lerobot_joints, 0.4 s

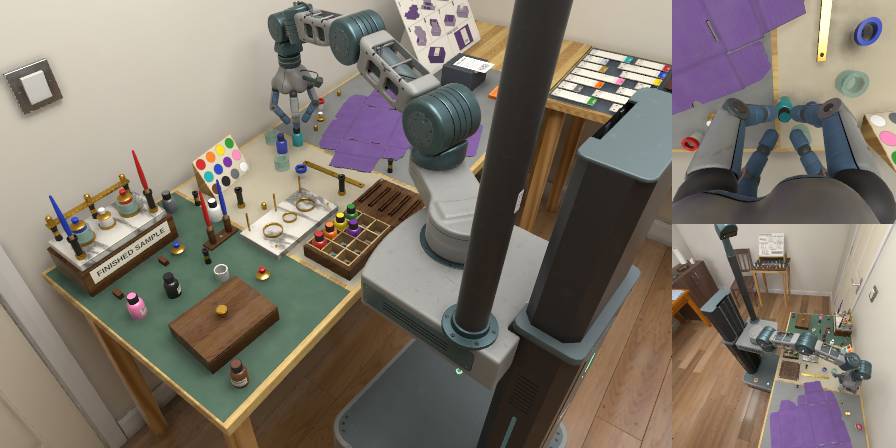R joints 36 -27 64 44 0 73 -59, 718 -184 849, -1 0 -100, 65 76 -1, 31, tips 0 -25 157, 25 0 157, 0 25 157, -25 0 157. Torso joints 569. Base. Camera -266 662 1595, 53 -53 -67, -73 -68 -3
{"j1.pos": 36.1, "j2.pos": -26.9, "j3.pos": 63.6, "j4.pos": 44.2, "j5.pos": 0.4, "j6.pos": 72.9, "j7.pos": -59.3, "grip.pos": 19, "thumb_x.pos": 0.0, "thumb_y.pos": -24.9, "thumb_z.pos": 157.3, "index_x.pos": 24.6, "index_y.pos": 0.0, "index_z.pos": 157.0, "middle_x.pos": 0.0, "middle_y.pos": 24.8, "middle_z.pos": 157.4, "ring_x.pos": -24.7, "ring_y.pos": 0.0, "ring_z.pos": 157.5, "t1.pos": 568.6, "forward.pos": 0.0, "left.pos": 0.0, "turn_left.pos": 0.0}

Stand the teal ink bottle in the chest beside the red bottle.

{"j1.pos": 36.3, "j2.pos": -27.3, "j3.pos": 64.2, "j4.pos": 44.8, "j5.pos": 0.8, "j6.pos": 71.3, "j7.pos": -59.5, "grip.pos": 19, "thumb_x.pos": 0.0, "thumb_y.pos": -24.2, "thumb_z.pos": 157.4, "index_x.pos": 23.9, "index_y.pos": 0.0, "index_z.pos": 157.0, "middle_x.pos": 0.0, "middle_y.pos": 24.0, "middle_z.pos": 157.4, "ring_x.pos": -24.2, "ring_y.pos": 0.0, "ring_z.pos": 157.4, "t1.pos": 568.7, "forward.pos": 0.1, "left.pos": 0.0, "turn_left.pos": 0.0}
